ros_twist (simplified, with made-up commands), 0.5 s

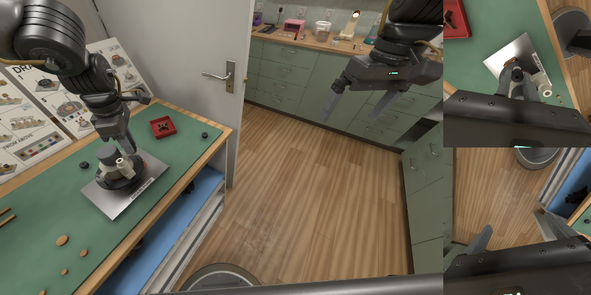R 425 -318 1125, 0 0 -100, 0 100 0, 110. L 475 243 1002, 0 0 -100, -99 -17 0, 24. Camera 129 -4 1359, 67 -4 -74, -6 -100 0

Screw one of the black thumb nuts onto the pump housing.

right_twist: {linear: {x: 0.000, y: 0.000, z: 0.000}, angular: {x: 0.00, y: 0.00, z: 0.00}}
right_gripper: {position: 0.110}
left_twist: {linear: {x: 0.000, y: 0.000, z: 0.000}, angular: {x: 0.00, y: 0.00, z: -2.00}}
left_gripper: {position: 0.019}
